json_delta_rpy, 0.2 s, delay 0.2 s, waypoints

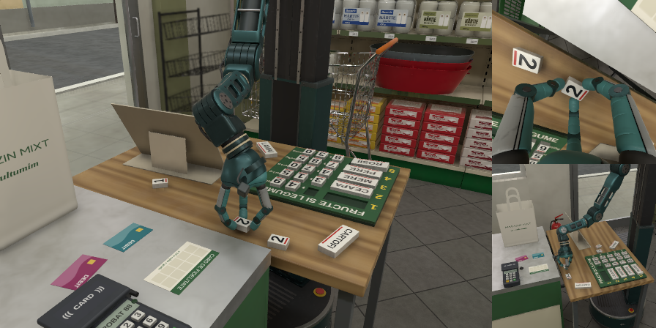R 469 276 32, 1 0 -100, 18 -98 0, 32, tips 0 -26 153, 21 12 152, -20 12 153. Base. Camera 1018 752 500, -69 -59 -42, -65 76 0

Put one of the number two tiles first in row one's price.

{"arm": {"position": {"x": -4.3, "y": 1.5, "z": 11.1}, "rotation": {"roll": -1.5, "pitch": -8.0, "yaw": 11.1}, "grip": 0.12, "thumb": {"thumb_x": 0.0, "thumb_y": 0.3, "thumb_z": -0.1}, "index": {"index_x": -4.0, "index_y": -2.0, "index_z": -1.3}, "middle": {"middle_x": 4.4, "middle_y": -2.6, "middle_z": -1.5}}}
